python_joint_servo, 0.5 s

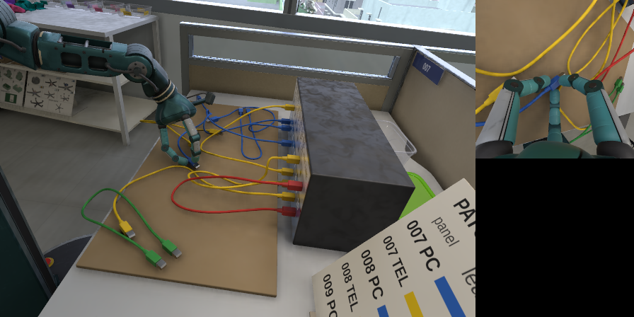R joints 20 -19 100 7 -45 111, 316 -158 27, 5 -57 -82, -83 -48 28, 18, tips 0 -17 151, 15 9 152, -15 9 152. Torso joints 762. Base. Camera 35 -687 442, 52 64 -57, 81 -59 7
arm.servo_j([0.356, -0.326, 1.738, 0.115, -0.793, 1.943])
arm.gripper.move(0.018)
arm.move_thumb(0.000, -0.017, 0.151)
arm.move_index(0.015, 0.009, 0.152)
arm.move_middle(-0.015, 0.009, 0.152)
torso.move(0.762)
base.move(0.000, 0.000, 0.000)

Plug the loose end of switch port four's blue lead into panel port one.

arm.servo_j([0.340, -0.325, 1.712, 0.081, -0.761, 1.965])
arm.gripper.move(0.000)
arm.move_thumb(0.000, -0.007, 0.147)
arm.move_index(0.003, 0.001, 0.145)
arm.move_middle(-0.001, 0.000, 0.144)
base.move(0.000, 0.000, -0.001)
